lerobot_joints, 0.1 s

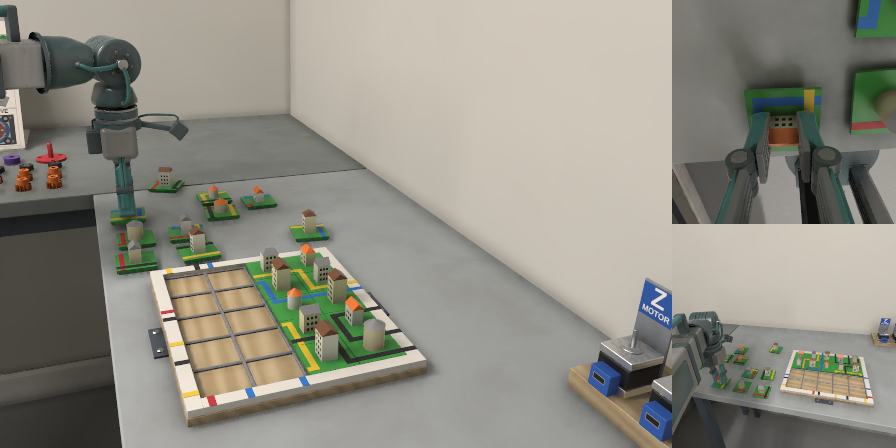R joints -19 88 37 37 0 -88 21, 556 173 35, 0 0 -100, -4 -100 0, 18. Torso joints 594. Base. Camera 522 -851 404, 34 86 -38, 93 -35 2
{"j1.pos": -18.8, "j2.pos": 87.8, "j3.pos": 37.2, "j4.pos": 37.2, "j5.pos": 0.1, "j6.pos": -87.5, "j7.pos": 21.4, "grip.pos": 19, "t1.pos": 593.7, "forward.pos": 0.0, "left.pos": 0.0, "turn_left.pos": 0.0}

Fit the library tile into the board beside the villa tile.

{"j1.pos": -18.0, "j2.pos": 92.7, "j3.pos": 37.4, "j4.pos": 37.4, "j5.pos": 0.2, "j6.pos": -92.5, "j7.pos": 20.6, "grip.pos": 0, "t1.pos": 593.7, "forward.pos": -0.2, "left.pos": 0.0, "turn_left.pos": 0.0}
